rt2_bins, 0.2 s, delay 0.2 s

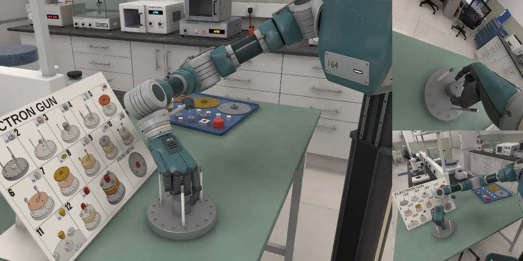R 531 5 61, 0 1 -100, -20 98 1, 28, tips 11 18 124, 20 76 126, 7 45 69, -10 42 62, -21 41 56. Base. Camera 805 635 523, -40 -82 -41, -90 44 -1

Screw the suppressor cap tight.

0 128 128 128 128 128 128 246 135 136 128 122 119 126 128 128 128 128 128 128 128 128 128 128 128 128
